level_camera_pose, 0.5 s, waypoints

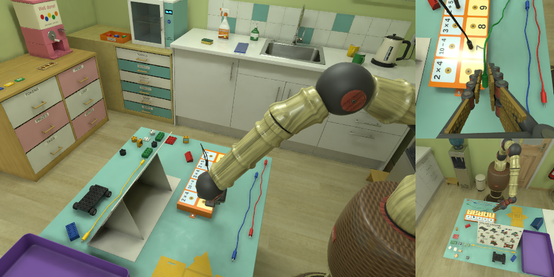R 73 778 657, 12 83 55, 98 0 -21, 12. Base. Camera 887, 4 60 80, 100 -6 0
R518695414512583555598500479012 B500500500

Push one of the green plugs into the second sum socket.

R502692422511549587599499488000
